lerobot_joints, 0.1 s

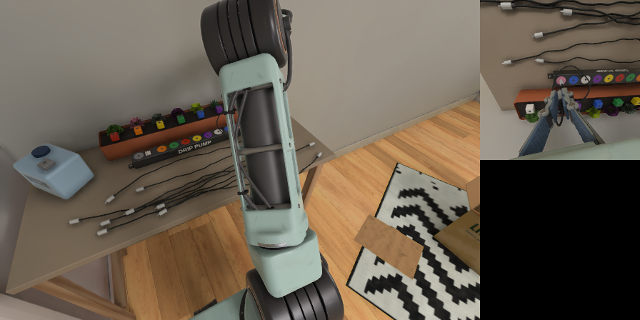R joints 4 35 -36 78 40 65 -65, 613 -225 930, 32 12 -94, -28 96 2, 11. Torso joints 209. Base. Camera -7 100 1348, 63 -30 -71, -43 -90 0
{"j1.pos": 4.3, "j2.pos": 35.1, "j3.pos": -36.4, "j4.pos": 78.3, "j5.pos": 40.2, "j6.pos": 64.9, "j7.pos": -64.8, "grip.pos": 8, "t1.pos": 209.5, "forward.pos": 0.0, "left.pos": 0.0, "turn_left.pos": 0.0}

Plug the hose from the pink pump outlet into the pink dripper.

{"j1.pos": 11.0, "j2.pos": 37.1, "j3.pos": -31.2, "j4.pos": 75.7, "j5.pos": 46.5, "j6.pos": 63.9, "j7.pos": -75.9, "grip.pos": 0, "t1.pos": 209.5, "forward.pos": 0.0, "left.pos": 0.0, "turn_left.pos": 0.0}
